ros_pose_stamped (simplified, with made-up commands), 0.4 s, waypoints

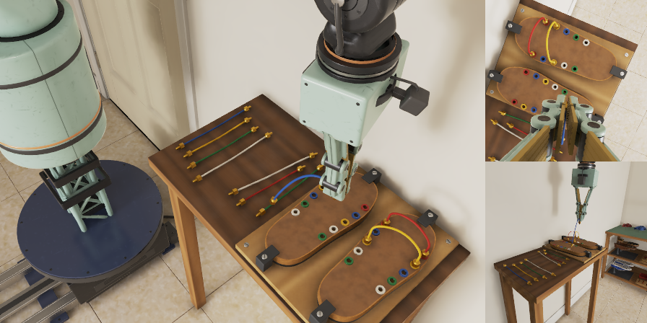R 212 -789 215, 7 -2 -100, -96 -25 -7, 3. Base. Camera -177 -1022 760, 42 50 -75, 76 -65 0
pose: {position: {x: 0.2115, y: -0.7891, z: 0.2150}, orientation: {x: -0.791, y: 0.611, z: -0.036, w: 0.013}}
gripper: {position: 0.0029}
base: {forward: 0.0000, left: 0.0000, turn_left: 0.000}

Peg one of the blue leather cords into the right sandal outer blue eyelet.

pose: {position: {x: 0.2255, y: -0.8420, z: 0.1753}, orientation: {x: -0.757, y: 0.646, z: 0.016, w: 0.102}}
gripper: {position: 0.0043}
base: {forward: -0.0002, left: 0.0000, turn_left: 0.000}
